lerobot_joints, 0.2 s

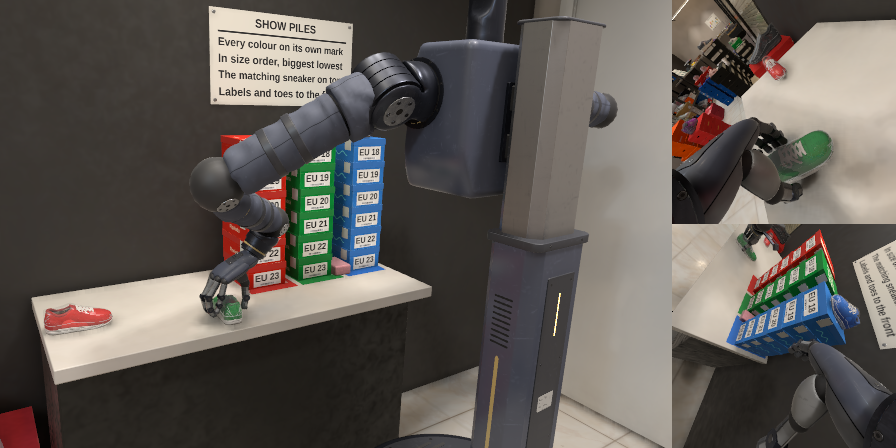R joints 42 84 -39 120 91 -55 -41, 473 -334 323, 32 -19 -93, 41 91 -5, 96, tips 15 -25 116, 21 118 116, 4 120 117, -12 120 113, -28 115 94. L joints 37 54 -77 102 27 -95 138, 417 366 25, 0 0 -100, -14 -99 0, 62, tips 15 -8 125, 21 -85 126, 4 -85 125, -12 -85 122, -26 -83 111. Torso joints 655. Base. Camera -664 855 508, 78 -57 -23, -58 -81 4
{"right_j1.pos": 41.9, "right_j2.pos": 84.2, "right_j3.pos": -39.3, "right_j4.pos": 120.0, "right_j5.pos": 91.1, "right_j6.pos": -54.8, "right_j7.pos": -41.0, "right_grip.pos": 100, "right_thumb_x.pos": 15.1, "right_thumb_y.pos": -25.0, "right_thumb_z.pos": 115.5, "right_index_x.pos": 20.7, "right_index_y.pos": 118.3, "right_index_z.pos": 116.5, "right_middle_x.pos": 4.1, "right_middle_y.pos": 119.6, "right_middle_z.pos": 117.2, "right_ring_x.pos": -12.2, "right_ring_y.pos": 119.9, "right_ring_z.pos": 113.3, "right_little_x.pos": -27.7, "right_little_y.pos": 115.3, "right_little_z.pos": 93.9, "left_j1.pos": 37.3, "left_j2.pos": 53.5, "left_j3.pos": -77.0, "left_j4.pos": 101.9, "left_j5.pos": 26.8, "left_j6.pos": -94.7, "left_j7.pos": 138.2, "left_grip.pos": 64, "left_thumb_x.pos": 14.7, "left_thumb_y.pos": -7.9, "left_thumb_z.pos": 124.7, "left_index_x.pos": 20.9, "left_index_y.pos": -84.5, "left_index_z.pos": 125.7, "left_middle_x.pos": 4.0, "left_middle_y.pos": -84.7, "left_middle_z.pos": 125.4, "left_ring_x.pos": -12.5, "left_ring_y.pos": -85.1, "left_ring_z.pos": 121.7, "left_little_x.pos": -26.4, "left_little_y.pos": -82.9, "left_little_z.pos": 110.8, "t1.pos": 654.6, "forward.pos": 0.0, "left.pos": 0.0, "turn_left.pos": 0.0}

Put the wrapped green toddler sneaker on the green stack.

{"right_j1.pos": 41.9, "right_j2.pos": 84.2, "right_j3.pos": -39.3, "right_j4.pos": 120.0, "right_j5.pos": 91.1, "right_j6.pos": -54.8, "right_j7.pos": -40.9, "right_grip.pos": 100, "right_thumb_x.pos": 14.1, "right_thumb_y.pos": -25.5, "right_thumb_z.pos": 115.7, "right_index_x.pos": 20.7, "right_index_y.pos": 118.1, "right_index_z.pos": 116.9, "right_middle_x.pos": 4.2, "right_middle_y.pos": 119.1, "right_middle_z.pos": 117.7, "right_ring_x.pos": -12.1, "right_ring_y.pos": 119.3, "right_ring_z.pos": 113.9, "right_little_x.pos": -27.9, "right_little_y.pos": 116.3, "right_little_z.pos": 93.4, "left_j1.pos": 37.2, "left_j2.pos": 53.5, "left_j3.pos": -77.0, "left_j4.pos": 101.7, "left_j5.pos": 26.6, "left_j6.pos": -94.5, "left_j7.pos": 138.3, "left_grip.pos": 59, "left_thumb_x.pos": 15.8, "left_thumb_y.pos": -13.9, "left_thumb_z.pos": 124.7, "left_index_x.pos": 20.9, "left_index_y.pos": -82.5, "left_index_z.pos": 125.7, "left_middle_x.pos": 4.0, "left_middle_y.pos": -82.6, "left_middle_z.pos": 125.4, "left_ring_x.pos": -12.5, "left_ring_y.pos": -84.9, "left_ring_z.pos": 121.7, "left_little_x.pos": -27.4, "left_little_y.pos": -86.2, "left_little_z.pos": 109.7, "t1.pos": 654.6, "forward.pos": 0.0, "left.pos": 0.0, "turn_left.pos": 0.0}
